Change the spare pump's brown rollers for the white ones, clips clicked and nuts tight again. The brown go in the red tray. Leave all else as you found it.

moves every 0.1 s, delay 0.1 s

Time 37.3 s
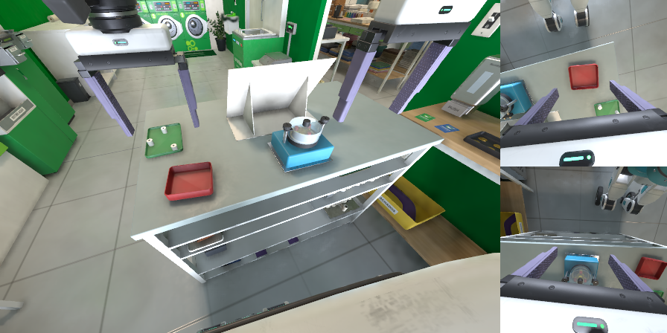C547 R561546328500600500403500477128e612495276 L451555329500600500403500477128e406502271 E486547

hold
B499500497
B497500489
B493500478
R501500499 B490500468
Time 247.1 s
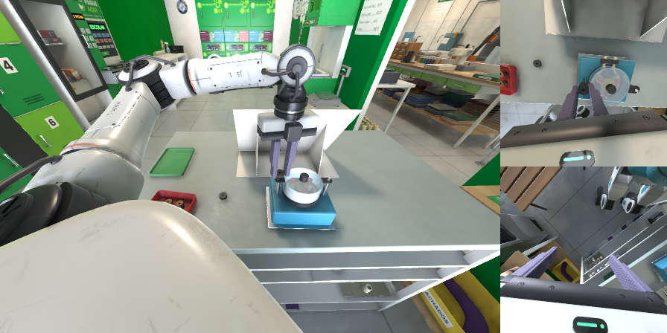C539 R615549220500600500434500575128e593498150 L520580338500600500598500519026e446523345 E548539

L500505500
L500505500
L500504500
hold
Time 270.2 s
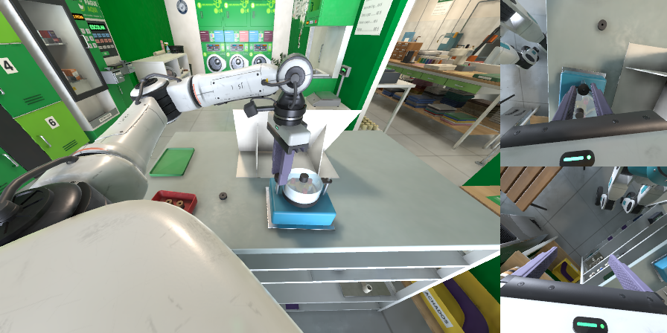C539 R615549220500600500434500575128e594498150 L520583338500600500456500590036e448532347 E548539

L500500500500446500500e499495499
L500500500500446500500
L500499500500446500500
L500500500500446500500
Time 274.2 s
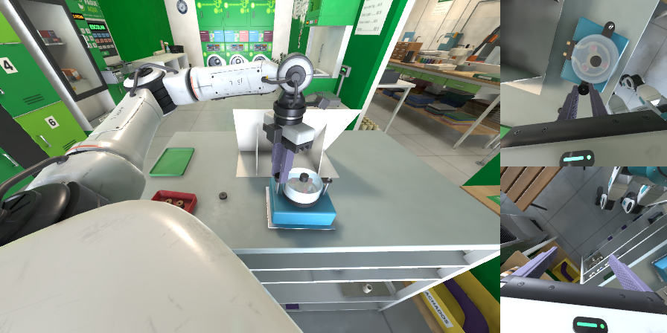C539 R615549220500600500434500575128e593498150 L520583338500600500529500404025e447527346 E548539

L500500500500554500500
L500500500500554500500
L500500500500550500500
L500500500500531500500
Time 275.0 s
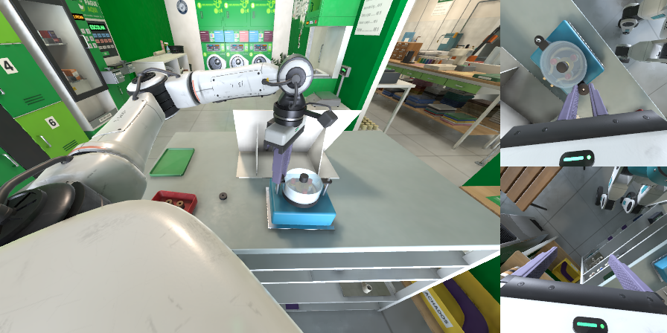C539 R615550220500600500434500575128e594499150 L520583338500600500443500418025e447529346 E548539

L500500500500521500500
L500500500500525500500
L500500500500525500500
L500500500500525500500
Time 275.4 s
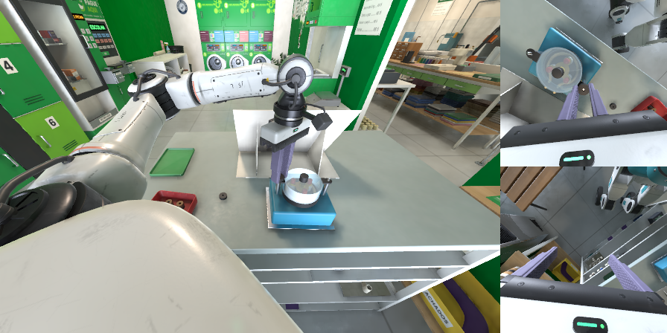C539 R615550220500600500434500575128e594499150 L520583338500600500419500441025e447530346 E548539

L500500500500526500500
L500500500500526500500
L500500500500525500500e499499500
L500500500500498500500
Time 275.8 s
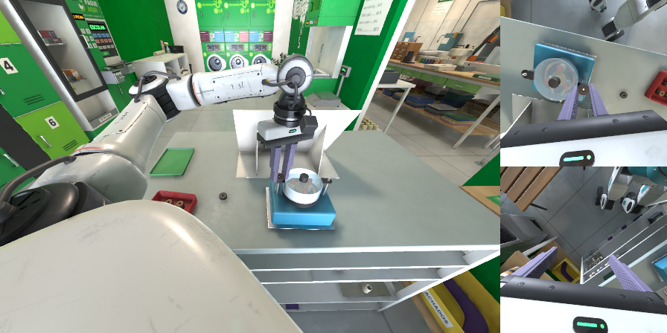C539 R615550220500600500434500575128e594499150 L520584338500600500404500473025e447530346 E548539

hold
hold
hold
hold
L500500500500510500500
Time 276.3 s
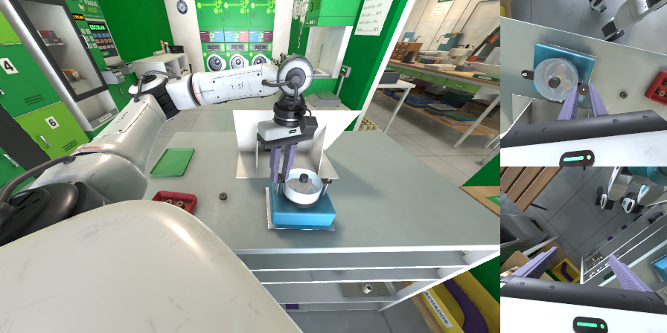C539 R615550220500600500434500575128e594499149 L520584338500600500406500465025e447530346 E548539

L500500500500521500500
L500500500500528500500
L500500500500528500500
L500500500500519500500
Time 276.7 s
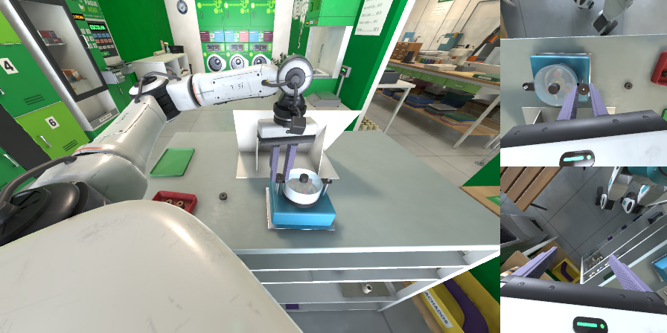C539 R615550220500600500434500575128e594499149 L520584338500600500400500497027e447531346 E548539

hold
hold
L500500499500502500510
hold
hold
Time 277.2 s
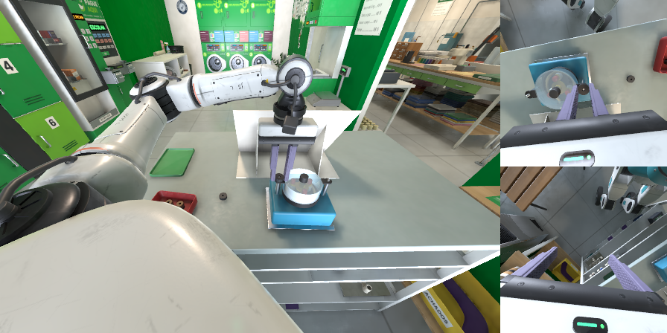C539 R615550220500600500434500575128e594499149 L520584338500600500400500503026e447531346 E548539

hold
hold
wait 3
L500500501
hold
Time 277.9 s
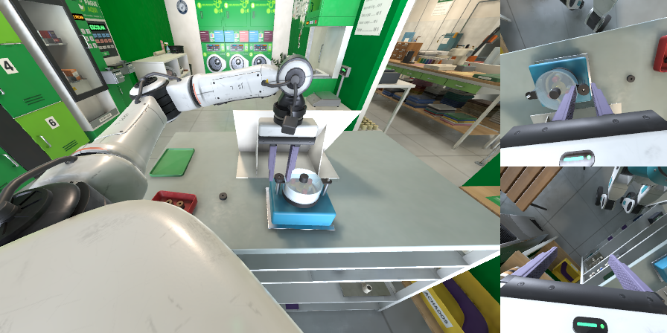C539 R615550220500600500434500575128e594499150 L520584338500600500400500504036e447531347 E548539

hold
hold
L500498500
L500495500500499500503
L498488501500495500500
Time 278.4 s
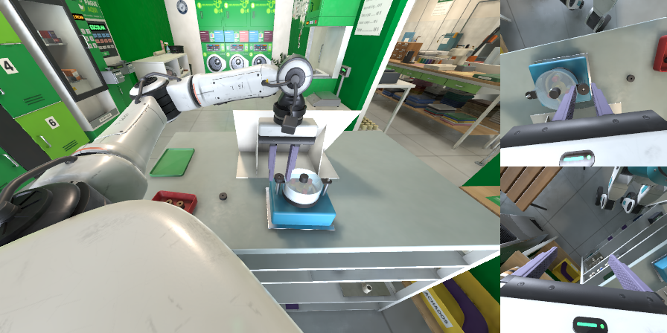C539 R615550220500600500434500575128e594499149 L520583338500600500400500504036e447531346 E548539

L493482502500490500500
L482485504500485500500
L472493505500483500500
L462504508500482500500
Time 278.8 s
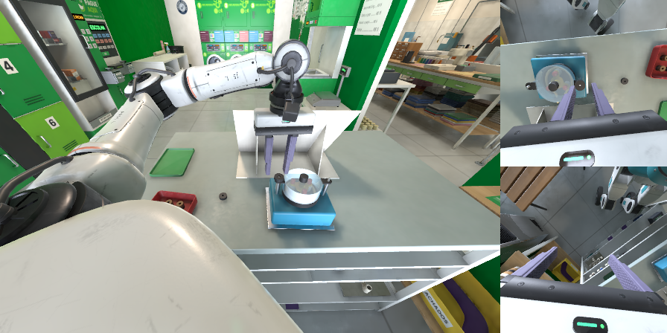C539 R615550220500600500434500575128e593499150 L515577340500600500401500486039e441530345 E548539

L455515509500482500500
L454524509500483501500
L455529509500483501500
L458533509500484500500
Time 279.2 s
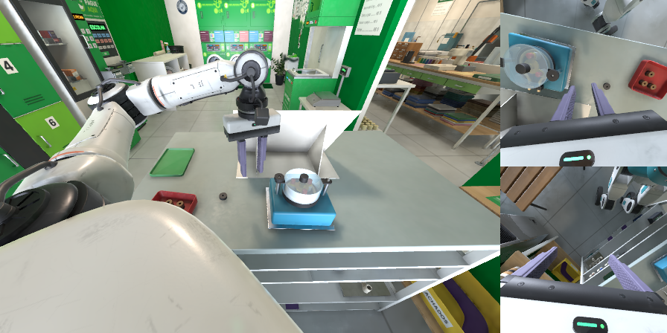C539 R615550220500600500434500575128e594499149 L496585344500600500408500461039e420536339 E548539

L460535508500484500500
L465538507499483501500
L471538505500483501500
L482532503500486500500
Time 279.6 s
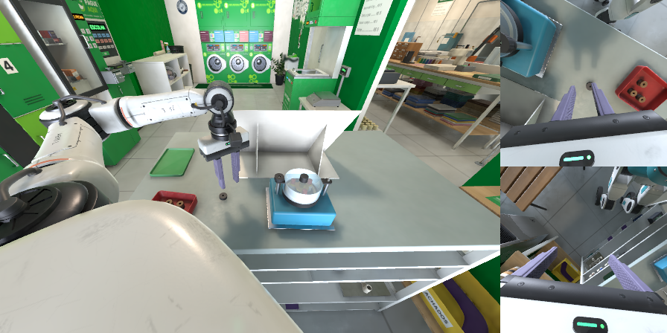C539 R615550220500600500434500575128e594499149 L479601347500600500421499438039e405539330 E548539

L491522501500490500500
L497513501500494500500
L500506501
hold
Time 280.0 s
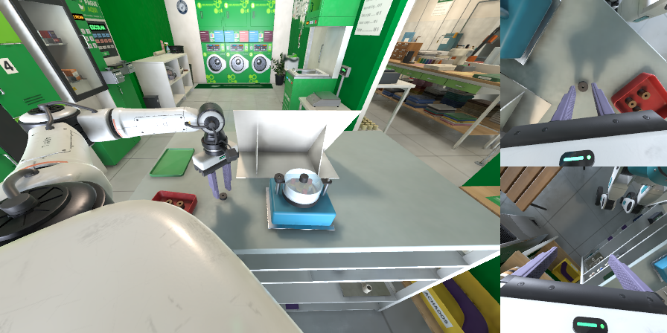C539 R615550220500600500434500575128e594499149 L475610348500600500430500428039e403539328 E548539

L500500500
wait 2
L500506501
L499511502
L499512501
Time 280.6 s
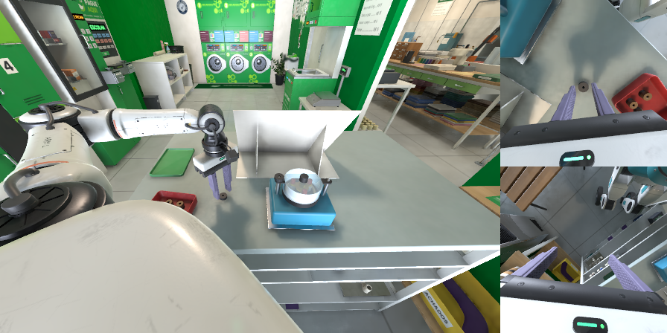C539 R615550220500600500434500575128e594499150 L475612348500600500430500428039e403540328 E548539

L500510500500500500478
L500507500
L500503500
L500501500
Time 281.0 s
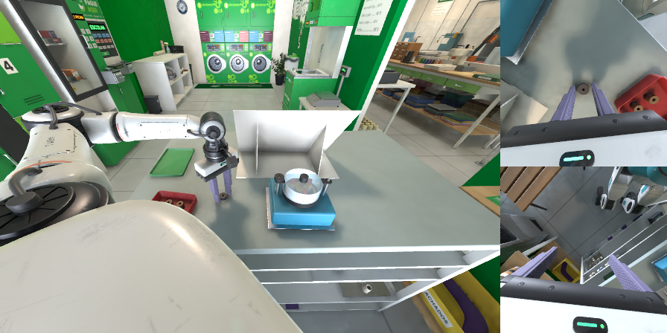C539 R615550220500600500434500575128e594499150 L475615348500600500430500428039e404540328 E548539

hold
hold
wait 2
L500496500
L500490500
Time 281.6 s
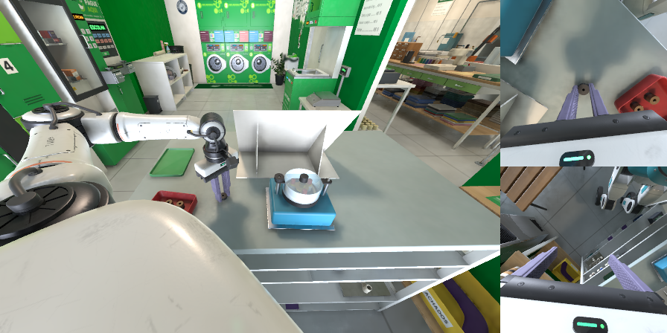C539 R615550220500600500434500575128e594499149 L475615348500600500430500428026e403540328 E548539

L502479500500496500500
L505468500500491500500
L512460498500487500500
L519457497500485501500
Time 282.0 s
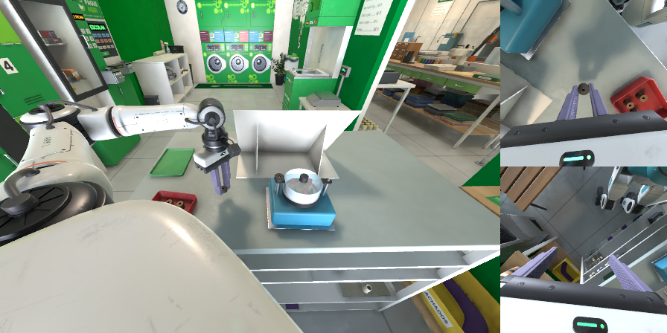C539 R615550220500600500434500575128e594499150 L478602348500600500440500420026e405539329 E548539

L527459497500485501500
L534463496500484500500e535491522
L540468495500484500500e539486522
L543473494500485500500
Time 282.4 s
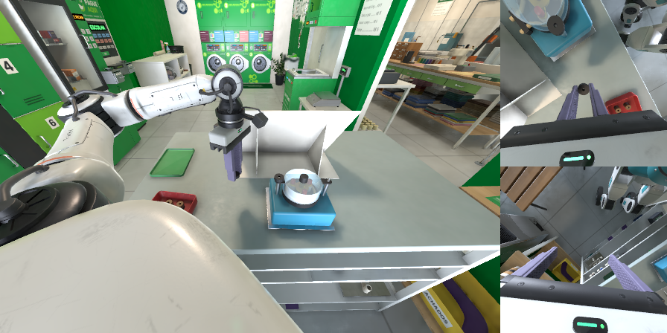C539 R615550220500600500434500575128e594499150 L492585346500600500460500408026e420535339 E548539

L545478494500485500500
L547482494500485499500
L549486494500485499500
L550488494500485499500
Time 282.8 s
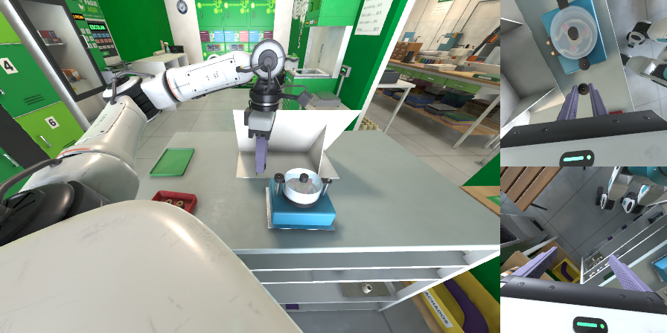C539 R615550220500600500434500575128e594498150 L513576343499600500483500402026e441529345 E548539

L551491494500485499500
L551494493501485499500
L550498493501484500500
L549501494501483499500
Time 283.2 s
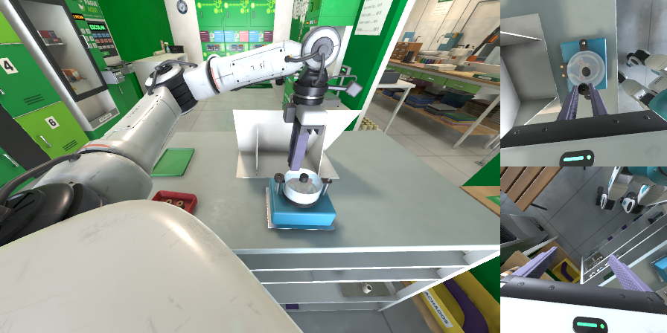C539 R615550220500600500434500575128e594498150 L535573340499600500507500400026e463525345 E548539

L545504495501483499500
L540506495500483499500e534496491
L532509496500483499500e526498492
L523510498501484499500
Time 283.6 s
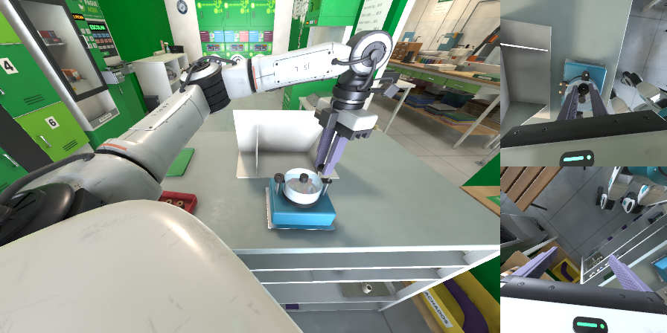C539 R615550220500600500434500575128e593499150 L553576337499600499532500405026e480524341 E548539

L513510500501487499500
L506508500500490500500
L502505500
L500503500500499499500
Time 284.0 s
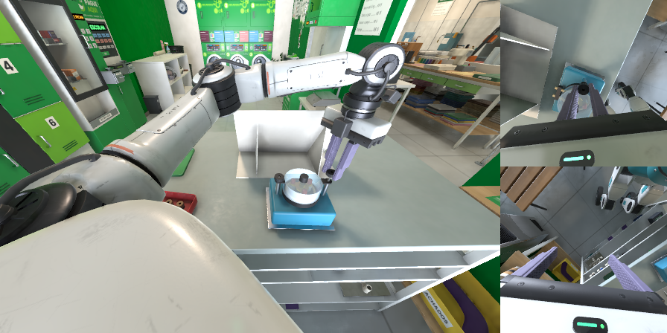C539 R615550220500600500434500575128e594499149 L557579337499600500546500411026e483525340 E548539

hold
L500501500500500500500
hold
L500500500
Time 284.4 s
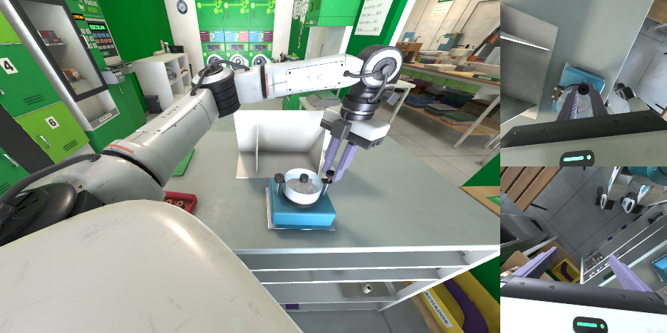C539 R615550220500600500434500575128e594499150 L557580337500600500546500411026e483525341 E548539

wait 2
L499500500
L499501500
L499502499
L500504499
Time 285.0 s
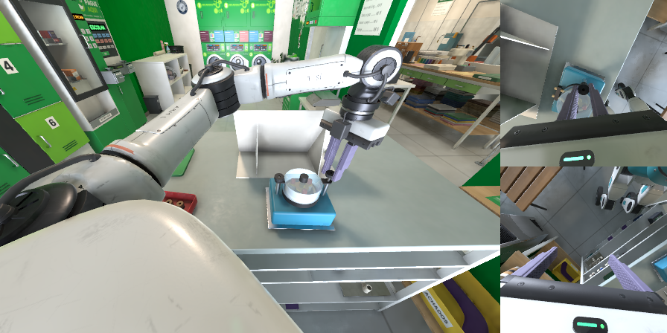C539 R615550220500600500434500575128e594499150 L556580337500600500546500411026e482525341 E548539

L500506500
L500506500
L500506500
L500504500
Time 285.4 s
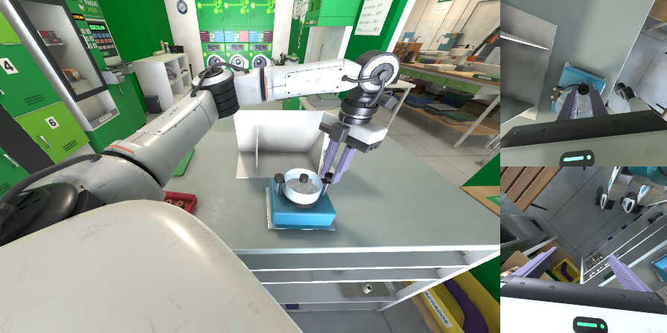C539 R615550220500600500434500575128e594499150 L556582337500600499546500411026e482526341 E548539

hold
hold
L500502501500478500500
L500502501500457500500
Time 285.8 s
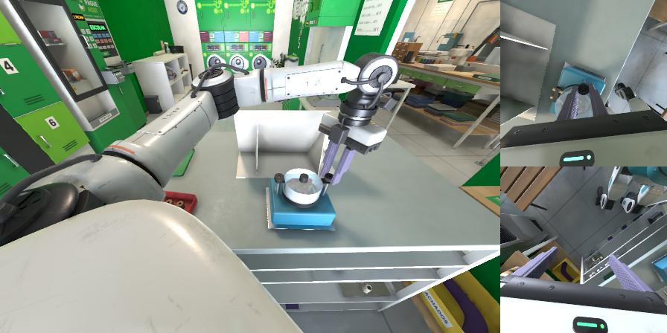C539 R615550220500600500434500575128e594499150 L556583337500600500550500413026e482526341 E548539

L500501501501450500500
L500501501500447500500
L500501501500447500500
L500500501500448501500
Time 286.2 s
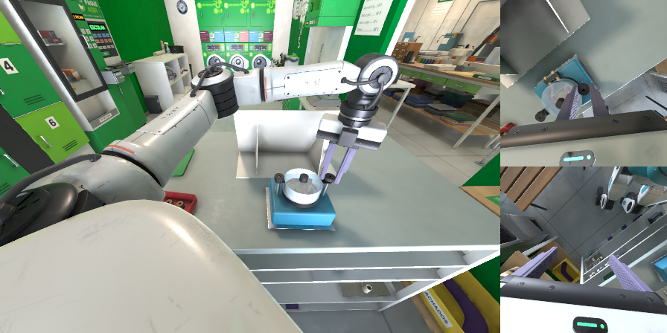C539 R615550220500600500434500575128e594499150 L556583337500600500596500470027e482526341 E548539

L500500500500448501500e500494498
L500500500500448500500
L500500500500448500500
L500500500500454500500
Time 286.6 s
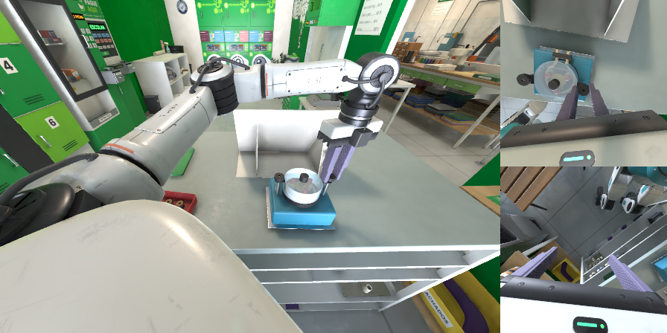C539 R615549220500600500434500575128e594498150 L556583337500600500589500545027e482523341 E548539

L500500500500491500500
L500500500500530500500
L500500500500547500500
L500500500500551500500
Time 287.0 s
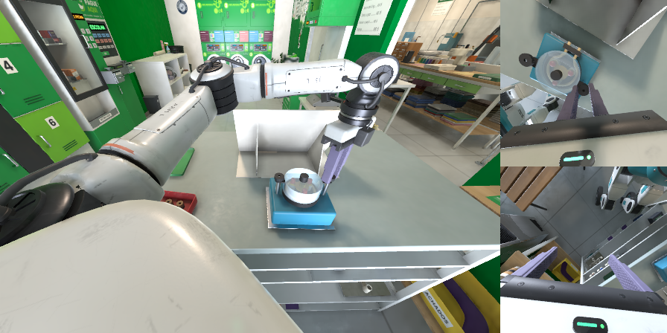C539 R615549220500600500434500575128e593498150 L556583337500600500591500541026e482524341 E548539

L500500500500551500500
L500500500500551500500
L500500500500551500500
L500500500500551500500
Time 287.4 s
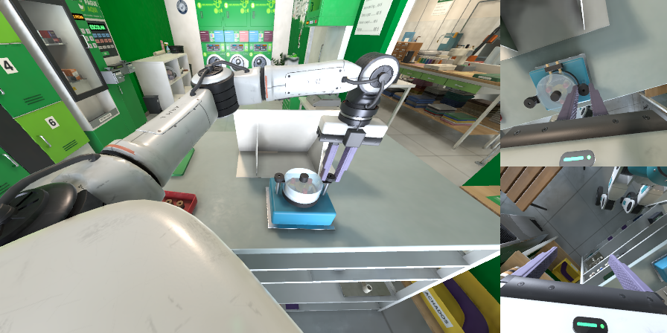C539 R615550220500600500434500575128e593498150 L556583337500600500594500465026e482526341 E548539

L500500500500551500500e500499500
L499500500500551500500
L499500500500551500500
L499500500500551501500
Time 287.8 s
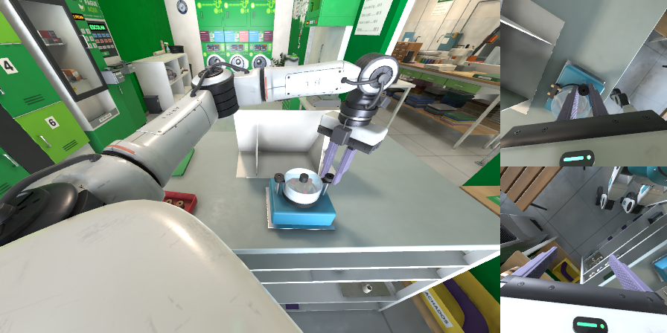C539 R615550220500600500434500575128e593499150 L556583337500600500542500409026e482526341 E548539

L499500500500551501500
L499500501500551500500
L499500501500551500500
L499500501500550500500
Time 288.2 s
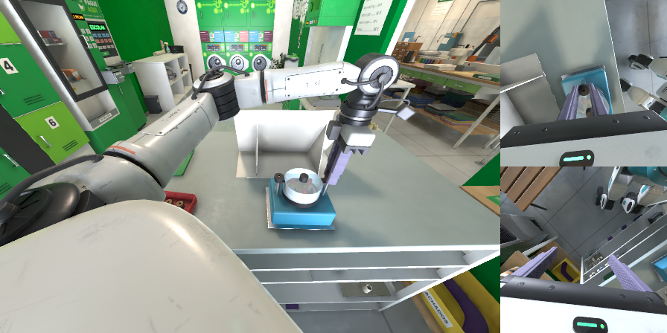C539 R615550220500600500434500575128e593499150 L556583337500600500466500406026e482528341 E548539

L499500501500550501500
L499500501500551501500
L500500501500551500490
L500500501500551500500
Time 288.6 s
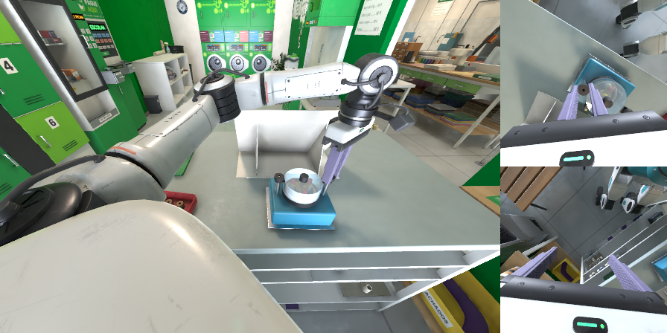C539 R615550220500600500434500575128e593499150 L556583337500600500410500456025e483529341 E548539

L500500501500551500500
L500500501500551500500e499498500
L500500501500551500500
L500500501500551500500
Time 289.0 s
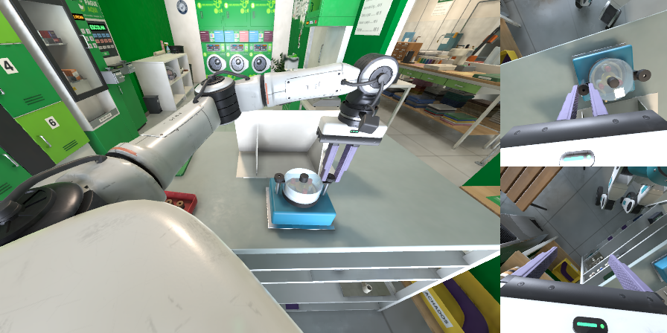C539 R615550220500600500434500575128e594499150 L556583337500600500405500532025e483529341 E548539

L500500501500551500500
L500500501500551500500
L500500501500550500500
L500500501500547500511
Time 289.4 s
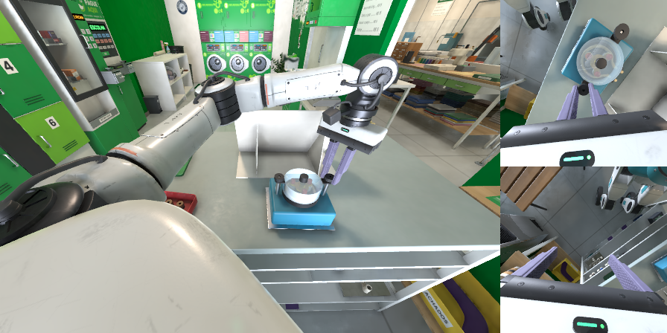C539 R615550220500600500434500575128e594499150 L556583337500600500455500589025e483530341 E548539

L500500501500527500500
L500500501500501500500
L500500500500475500500
L500499499500455500500
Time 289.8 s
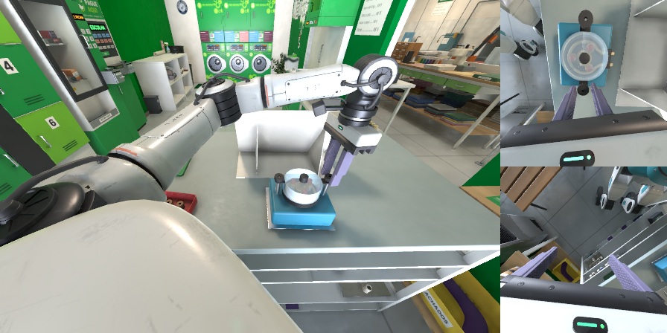C539 R615550220500600500434500575128e594499149 L556583337500600500478500598036e483531341 E548539

L500499499500447500500
L500500500500446500500
L500500500500446500500e498497500
L500500500500446500500
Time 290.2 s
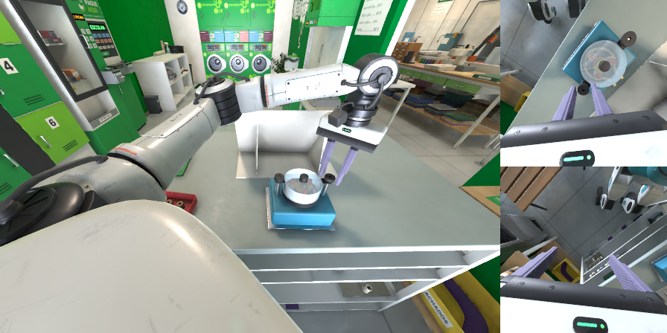C539 R615550220500600500434500575128e594499149 L556583337500600500415500553036e483530341 E548539

L500500500500446500500
L500500500500446500500
L500500500500446500500
L500500500500446500500
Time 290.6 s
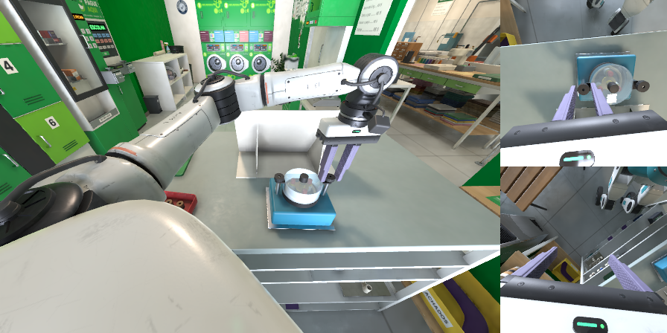C539 R615550220500600500434500575128e594499149 L556583337500600500404500473036e483529341 E548539

L500500500500446500500e498496500
L500500500500447500500
L500500500500447500500
L500500500500446500500
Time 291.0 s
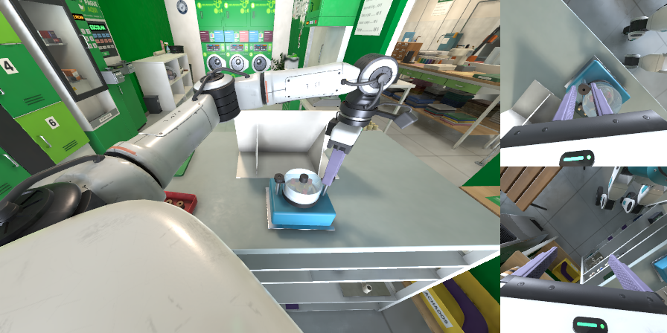C539 R615550220500600500434500575128e594499150 L556583337500600500454500411036e483528341 E548539

L500500500501446500500
L500500500501446500500
L500500500500446500500e499494499
L500500500500446500500
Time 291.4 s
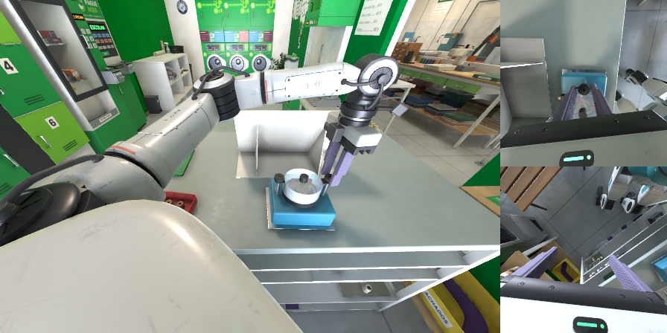C539 R615550220500600500434500575128e594499150 L556583337500600500534500406036e482526341 E548539

L501500500500446500500
L500500499500446500500
L500500500500446500500
L500500500500446500500
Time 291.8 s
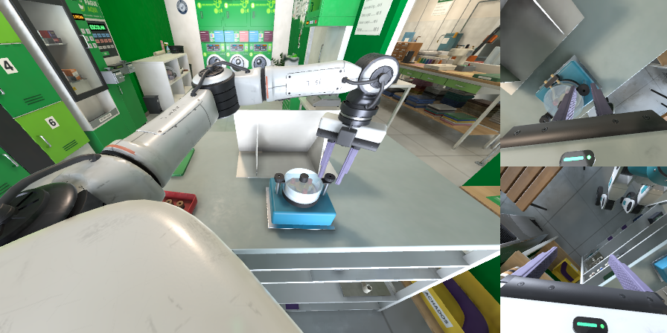C539 R615550220500600500434500575128e594499150 L556583337500600500592500461036e482525341 E548539

L500500500500446500500
L500500500501446500500
L500500500501446500500
L500500500500446500500
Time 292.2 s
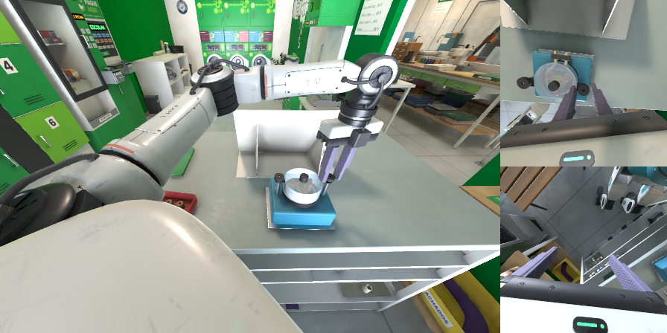C539 R615550220500600500434500575128e594498150 L556583337500600500591500542036e482524341 E548539

L500500500500446500500
L500500500500450500500
L500500500500469500500e499495499
hold
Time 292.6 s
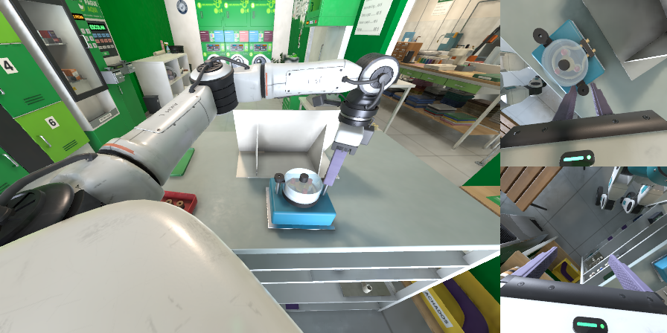C539 R615550220500600500434500575128e594499150 L556583337500600500538500593036e482522340 E548539

hold
hold
L500500500500503500481
L500500500500509500500
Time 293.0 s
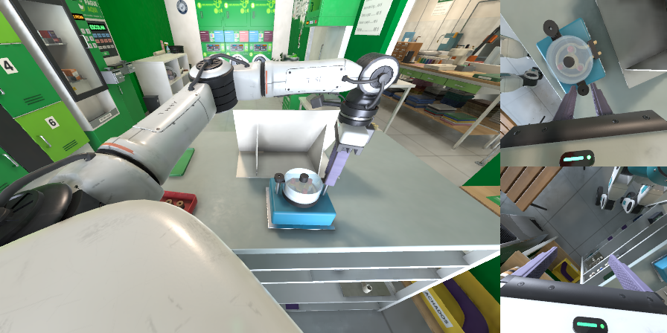C539 R615550220500600500434500575128e594499150 L556583337500600500535500594036e482522340 E548539

L500500500500527500500
L500500500500544500500
L500500501500552500500
L500500501500554500500
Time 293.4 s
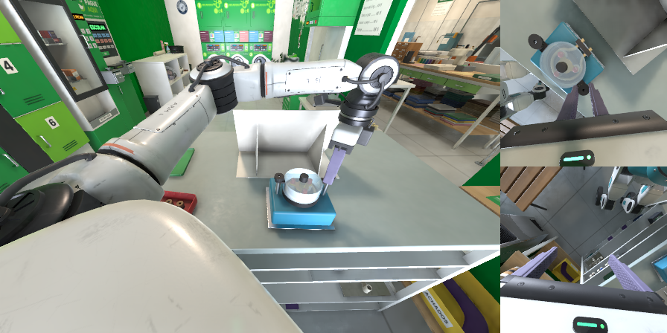C539 R615550220500600500434500575128e594499150 L556583337500600500575500567026e482524341 E548539

L500500501500554500500
L500500500500554500500
L500500500500554500500
L500500500500554500500
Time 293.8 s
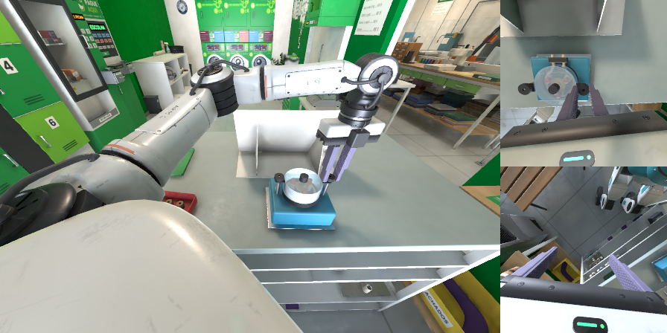C539 R615550220500600500434500575128e594499150 L556583337500600500600500490026e482525341 E548539

L500500501500554500500
L500500501500554500500
L500500501500554500500e500500500
L500500501500554500500
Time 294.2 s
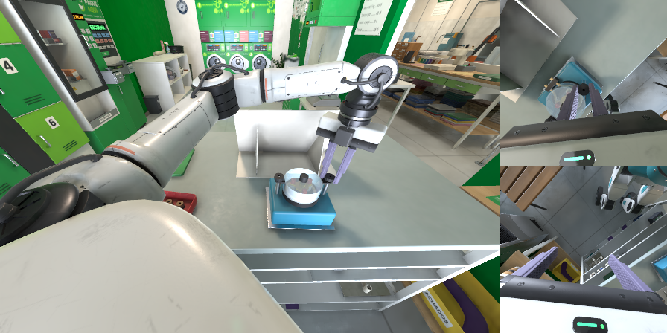C539 R615550220500600500434500575128e594498150 L556583337500600500560500420026e482527341 E548539

L500500501500554500500
L500500501500554500500
L500500501500554500500
L500500501500554500500
